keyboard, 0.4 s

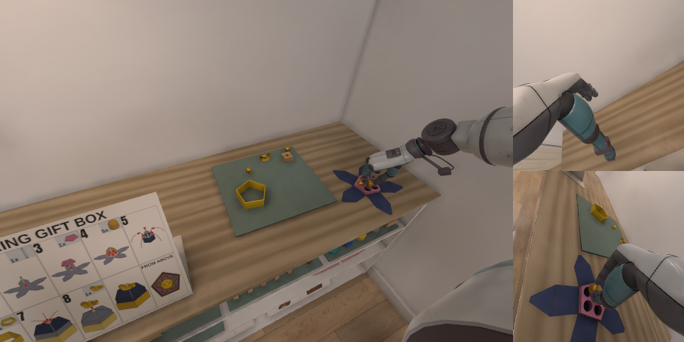R 431 584 555, 2 99 17, -98 -1 18, 7, tips 22 38 153, 24 75 155, 9 56 78. L -585 268 322, 0 100 0, 41 0 -91, 119, tips 22 14 152, 30 -130 154, 6 -130 154. Base. Head -24 44. Camera 1465, 0 69 72, 100 0 0

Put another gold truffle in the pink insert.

R> d2 f19 s1 x7
